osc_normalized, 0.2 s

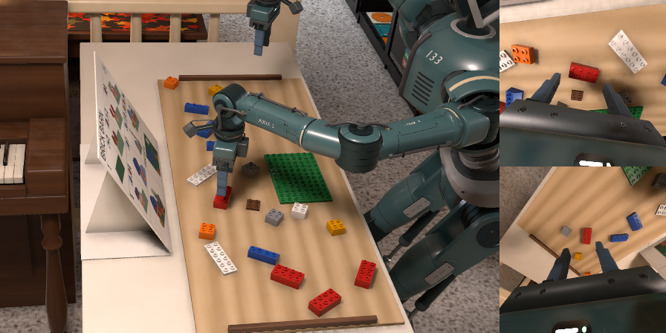R 492 -185 216, 0 1 -100, 34 94 1, 48. L 575 199 74, -1 0 -100, -18 -98 0, 80. Base. Camera 652 1668 1189, -7 -80 -59, -100 2 9

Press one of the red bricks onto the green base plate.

[0.196, -0.164, -0.241, -0.010, -0.002, -0.202, 0.13, 0.016, -0.011, -0.059, 0.001, 0.004, -0.016, -0.45, 0.000, 0.000, 0.000]
